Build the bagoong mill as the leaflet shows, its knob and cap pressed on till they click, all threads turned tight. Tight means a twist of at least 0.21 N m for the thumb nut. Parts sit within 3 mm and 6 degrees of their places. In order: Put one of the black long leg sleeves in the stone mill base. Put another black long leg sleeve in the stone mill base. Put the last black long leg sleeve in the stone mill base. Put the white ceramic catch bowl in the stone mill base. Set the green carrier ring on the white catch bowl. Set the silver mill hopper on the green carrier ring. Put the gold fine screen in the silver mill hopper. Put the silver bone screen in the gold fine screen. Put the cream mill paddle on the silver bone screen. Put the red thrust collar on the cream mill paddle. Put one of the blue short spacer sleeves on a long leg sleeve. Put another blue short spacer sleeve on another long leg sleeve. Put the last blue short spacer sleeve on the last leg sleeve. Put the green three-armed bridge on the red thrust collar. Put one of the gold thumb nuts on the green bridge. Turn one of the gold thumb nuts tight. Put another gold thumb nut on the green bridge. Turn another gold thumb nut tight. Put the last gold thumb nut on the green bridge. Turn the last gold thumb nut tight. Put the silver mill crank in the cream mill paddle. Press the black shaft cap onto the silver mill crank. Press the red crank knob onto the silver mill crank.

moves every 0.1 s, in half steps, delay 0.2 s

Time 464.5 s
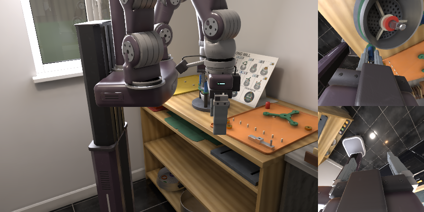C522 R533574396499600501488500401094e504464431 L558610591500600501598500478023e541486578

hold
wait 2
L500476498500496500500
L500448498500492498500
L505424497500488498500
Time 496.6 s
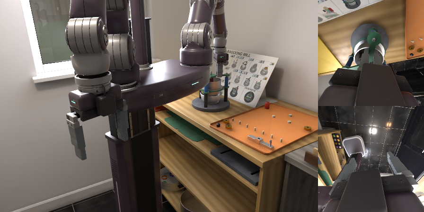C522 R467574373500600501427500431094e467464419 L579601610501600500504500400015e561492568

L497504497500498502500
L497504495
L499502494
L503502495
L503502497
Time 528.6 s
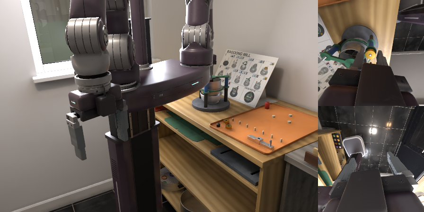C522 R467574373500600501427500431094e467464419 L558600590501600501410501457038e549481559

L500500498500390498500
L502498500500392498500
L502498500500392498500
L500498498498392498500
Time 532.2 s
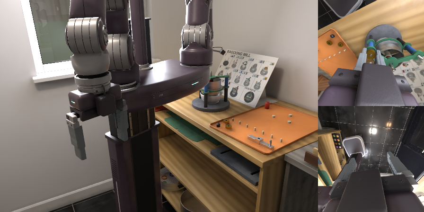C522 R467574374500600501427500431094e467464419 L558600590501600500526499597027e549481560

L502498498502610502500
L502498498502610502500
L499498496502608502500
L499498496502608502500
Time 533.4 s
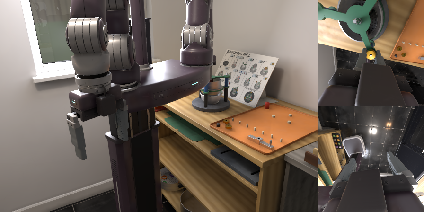C522 R467574373500600501427500431094e467464419 L558600590502600501536500407027e549481560

L496500499503610503500
L496500499503608503500
L496500499504608501500
L496500499502610502500
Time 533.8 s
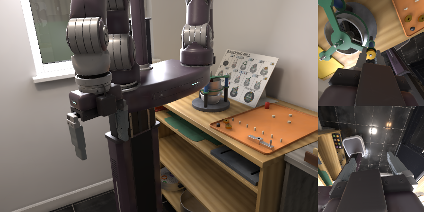C522 R467574373500600501427500431094e467464419 L558600590501600500455501411027e549481560

L498500500502610502500
L498500500504608501500
L498500500504600501500
L498498500502562502500
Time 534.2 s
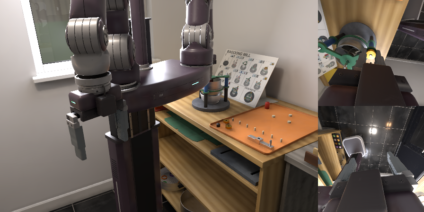C522 R467574373500600501427500431094e467464419 L558600590501600500402501483027e549481559

L498498500502522502500
hold
hold
L498498500500498502511
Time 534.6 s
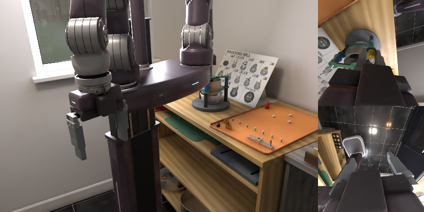C522 R467574373500600501427500431094e467464419 L558600590501600501400501502027e549481559

hold
hold
hold
L502500498502476500500
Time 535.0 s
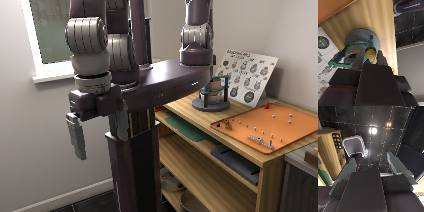C522 R467574373500600501427500431094e467464419 L558600590501600501400501501038e549481559

L502500498500432498500
L500498500500400498500
L498498500500392498500
L500498500500392498500
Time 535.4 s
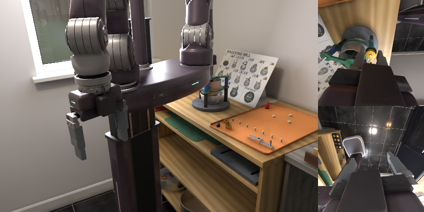C522 R467574373500600501427500431094e467464419 L558600590501600501410501457038e549481559

L500498500498392498500
L500498498498390498500
L500500498500392498500
L502500498500394498500
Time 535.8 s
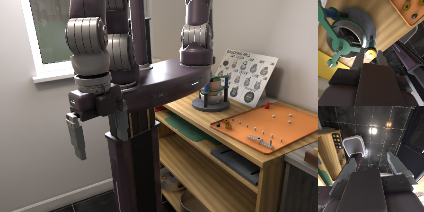C522 R467574373500600501427500431094e467464419 L558600590501600501472501404038e549481559

L502498498498392498500
L500498500498392498500
L500498500500392498500
L500498498500390498500
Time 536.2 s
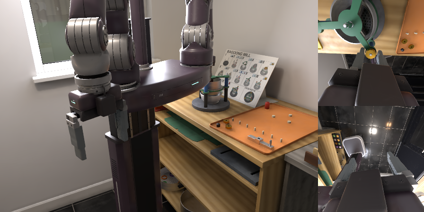C522 R467574373500600501427500431094e467464419 L558600590501600501552500414038e549481559

L500500498498392498500
L500500498498392498500
L502498500500392498500
L502498500500392498500
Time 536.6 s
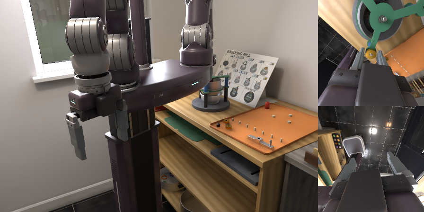C522 R467574373500600501427500431094e467464419 L558600590501600501598499482038e549481560

L500498498498392498500
L500498498498392498500
L500498498500390498500
L500500498500392498500
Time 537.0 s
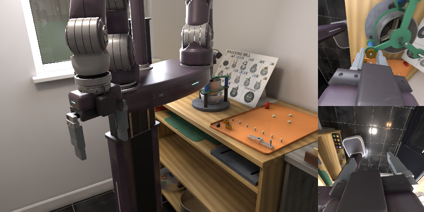C522 R467574373500600501427500431094e467464419 L558600590501600501580499560038e549481560

L500500500500392498500
L502498500500392498500
L502498498500392498500
L500498498500390498500
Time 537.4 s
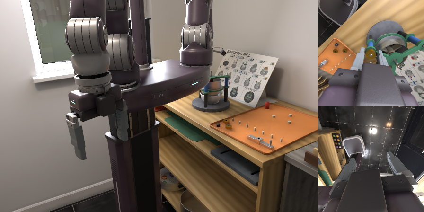C522 R467574373500600501427500431094e467464419 L558600590501600501509499600038e549481560

L500498500500390498500
L500498500500416500500
L500498498500462500500
hold
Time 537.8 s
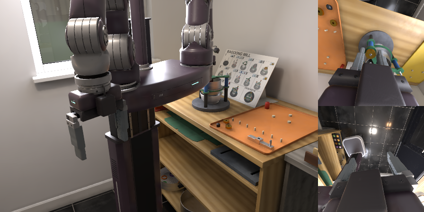C522 R467574373500600501427500431094e467464419 L558600590501600502437499578038e549480560

L500500498500500500500
L500500498500500500462
hold
hold
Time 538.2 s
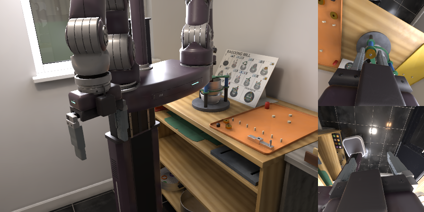C522 R467574373500600501427500431094e467464419 L558600590501600501434500575037e549480560

hold
L500498500500524500500
L500498500500568502500
L502498500500598502500
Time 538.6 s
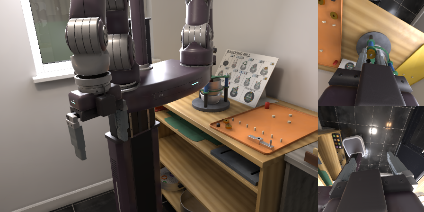C522 R467574373500600501427500431094e467464419 L558600590501600501440500580027e549480560

L502498500500606502500
L502498500502606502500
L502498500502606502500
L502498498502606502500
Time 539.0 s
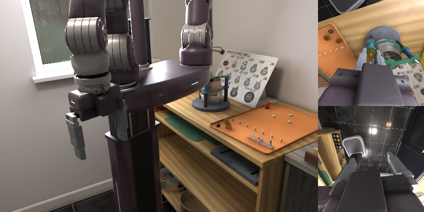C522 R467574374500600501427500431094e467464419 L558600590501600500524499597027e549481560

L502498498502606502500
L502498498502608502500
L501498496502608502500
L501498496502606502500
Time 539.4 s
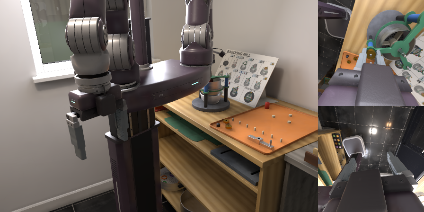C522 R467574374500600501427500431094e467464419 L558600591501600501588499548027e549481560

L499498496500606502500
L499498496500606502500
L499498496503606503500
L499498496503606503500
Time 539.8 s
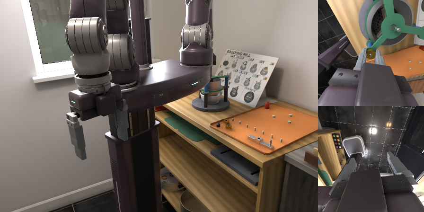C522 R467574374500600501427500431094e467464419 L558600591502600500598498479027e549481560

L497498497503608503500
L497500497503608503500
L497500497503608503500
L498498498503610503500
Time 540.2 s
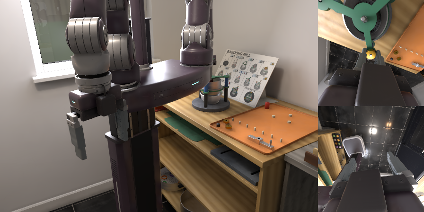C522 R467574373500600501427500431094e467464419 L558600590501600501553500415028e549481560

L500498498500610502500
L500498498500584502500
L500500498502540502500
hold
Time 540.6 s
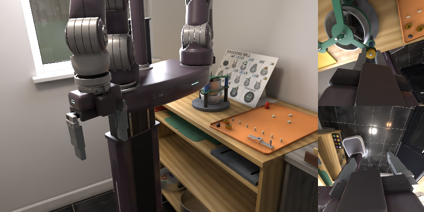C522 R467574374500600501427500431094e467464419 L558600590501600500478501403028e549481560

hold
L502500498500502500500
hold
hold
L502500498500540500500
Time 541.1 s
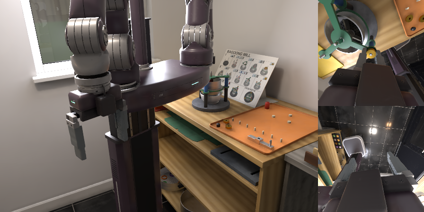C522 R467574373500600501427500431094e467464419 L558600590501600501476501403027e549481559

L502500498500574502500
L502500498502554502500
L500498498502520500500
L500498498
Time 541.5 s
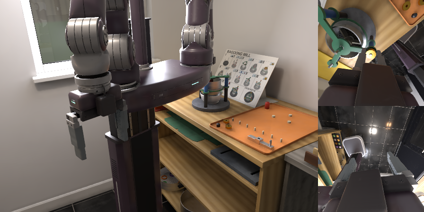C522 R467574373500600501427500431094e467464419 L558600590500600501445501416030e549481559

hold
L500498498500500500511
hold
hold
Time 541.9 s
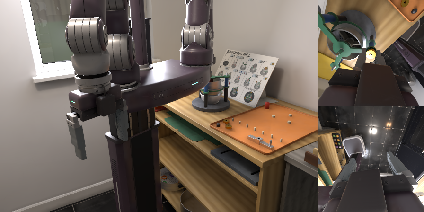C522 R467574373500600501427500431094e467464419 L558600590501600501444501417033e549481559

hold
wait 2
L503478493
L509458484500498500500
L523460452500494500500
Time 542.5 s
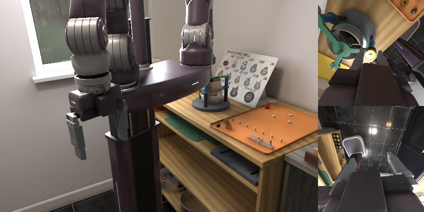C522 R467574373500600501427500431094e467464419 L558600590501600501444501417040e549480558

L539472422500492500500
L548478406498490500500
L551478401498490500500
L551478401498490498500
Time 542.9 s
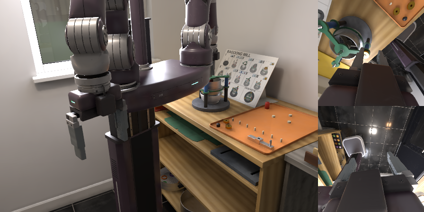C522 R467574373500600501427500431094e467464419 L564592578500600502448502415040e552472546

L551480401498490498500
L550480399498490498500
L549478402496490499500
L550478399496490499500
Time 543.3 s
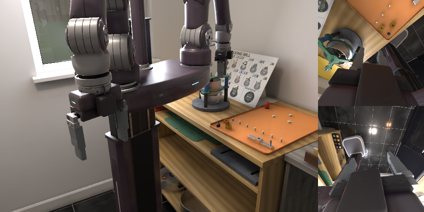C522 R467574373500600501427500431094e467464419 L575587557500600502455502411040e555467531

L550478399496490499500
L551480401496490499500
L550480399496488499500
L550478399496488499500
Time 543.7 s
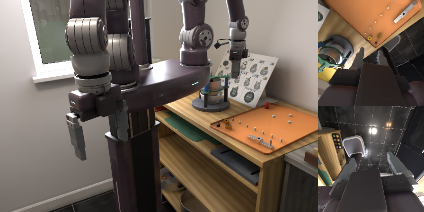C522 R467574373500600501427500431094e467464419 L585582535500600502462501408040e556464519

L549478402496490499500
L549480402496490499500
L549480404496490499500
L541482416496492499500
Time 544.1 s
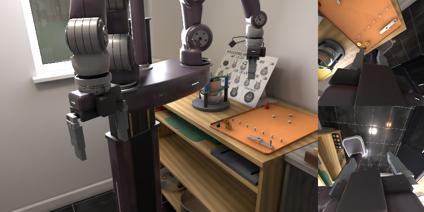C522 R467574373500600501427500431094e467464419 L596578514500600502470501405040e558463510

L534486429496494499500
L525490452498494500500
L515492472498496500500
L506496489
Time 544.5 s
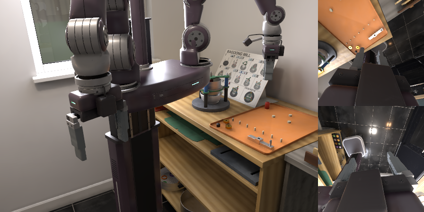C522 R467574373500600501427500431094e467464419 L605574496500600501476501403040e562464505

hold
hold
hold
L500500500
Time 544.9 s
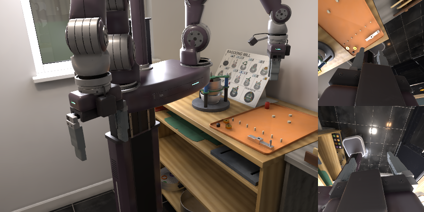C522 R467574373500600501427500431094e467464419 L606574494500600500477500403040e562464504

hold
B498501499
B491502496
B480504492
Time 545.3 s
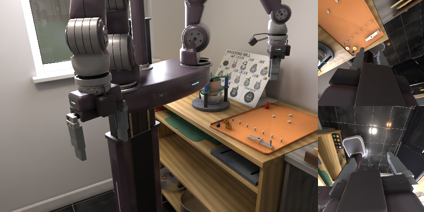C522 R467574373500600501427501431094e467464419 L606574494500600500477500403040e562464504

B470506487
B461509483
B453511480
B447512478
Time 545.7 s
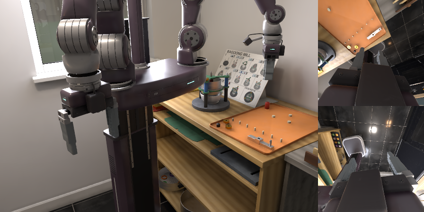C522 R456574385500600501425501434094e458464431 L599574500500600500473500404040e556464513

B442513476
B438515473
B437515472
B436515472
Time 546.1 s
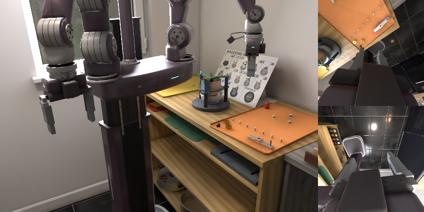C522 R433574414500600501419501441094e441464456 L585574517500600500465500406040e545464530

B437515474
B440514475
B445512476
B451511478
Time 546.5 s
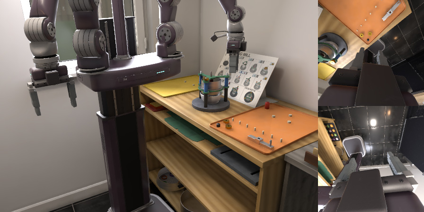C522 R413574445500600500415500448094e424464485 L573574535500600500457500410040e534464551

B458510482
B466508486
B476505490
B486503494
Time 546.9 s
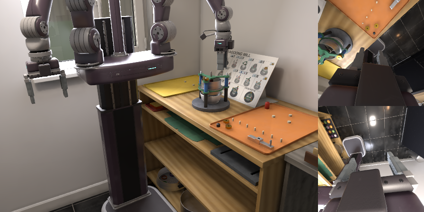C522 R402574463500600500412501452094e414464506 L567574545500600500453500412040e528464565

hold
hold
hold
hold
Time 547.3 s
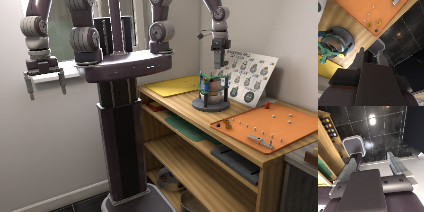C522 R401574466500600501412500453094e412464510 L566574547500600500452500412040e527464568

hold
hold
hold
hold
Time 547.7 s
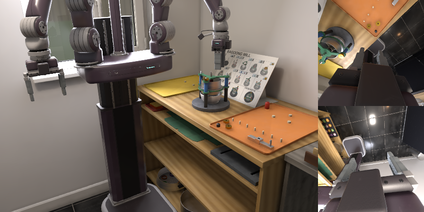C522 R401574466500600501412500453094e412464510 L566574547500600500452500412040e527464568

hold
L503520495500486500504
L508544490500472500500
L513568483500458500500
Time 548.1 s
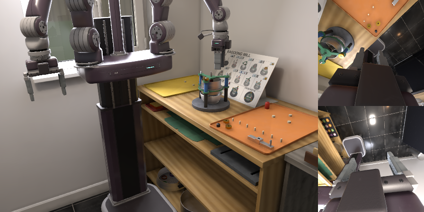C522 R400574466500600501412501453094e412464510 L566577546500600500459500409044e528465567

L516584478500446500500
L515594476500440500500
L517598476500438498500
L517598476500438498500
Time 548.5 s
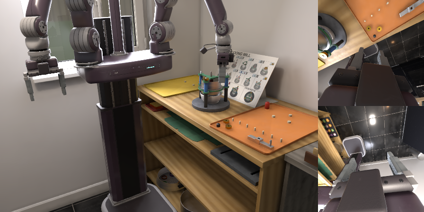C522 R401574466500600501412500453094e412464510 L569594541499600501493501400044e541476558

L515600476498436498500
L515598476498436498500
L515592476500440498500
L514580479500448498500
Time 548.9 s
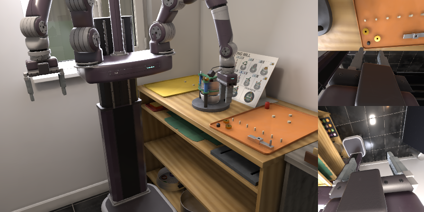C522 R401574466500600501412501453094e412464510 L574619535498600501545502411044e553494548

L511566483500458498500
L506542491498472498500
L503524495498482498500
L502510498
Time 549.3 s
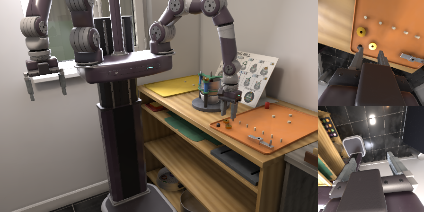C522 R401574466500600501412500453094e412464510 L576631532498600501567502426044e558508543

hold
hold
L498500502
hold
hold
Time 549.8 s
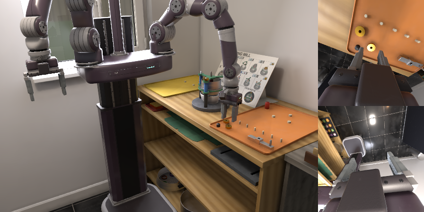C522 R401574466500600501412500453094e412464510 L576632531499600501570501428044e559509543

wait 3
L498496502
hold
L498498502
hold
